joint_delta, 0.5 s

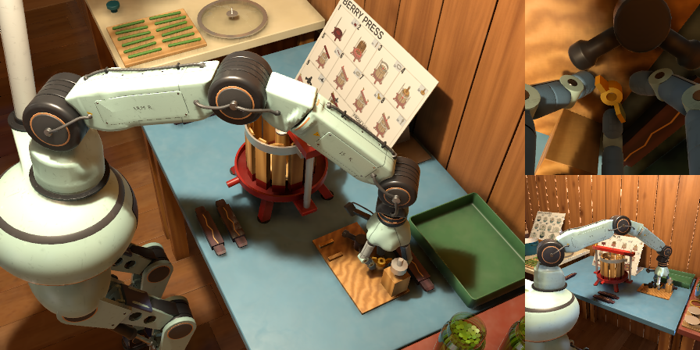R joints 37 60 58 6 54 -41, 501 -398 23, 0 0 -100, 100 3 0, 31, tips 0 -24 147, 20 12 146, -20 12 146. Torso joints 253. Base. Camera -53 -998 1136, 28 62 -73, 91 -42 -1

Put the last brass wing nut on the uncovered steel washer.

R500500500500500500484t500510500i494497500m507496500 B500500500
